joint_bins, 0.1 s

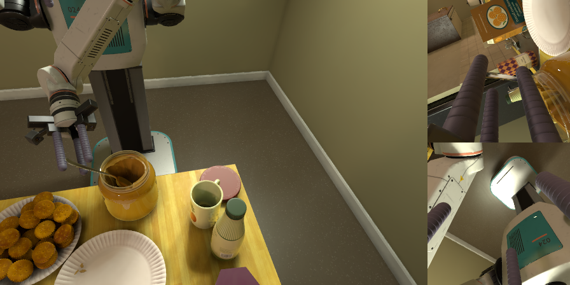R joints 148 38 86 109 97 130 -150, 346 -86 412, 0 0 -100, 0 -100 0, 116. L joints 133 -4 47 110 -102 -95 68, 681 -33 190, 96 19 -20, -22 8 -97, 42. Torso joints 729. Camera 1071 124 649, -64 23 -73, 25 97 8

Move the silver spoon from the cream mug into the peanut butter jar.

128 128 128 128 128 128 128 255 130 127 131 132 134 122 133 104 128
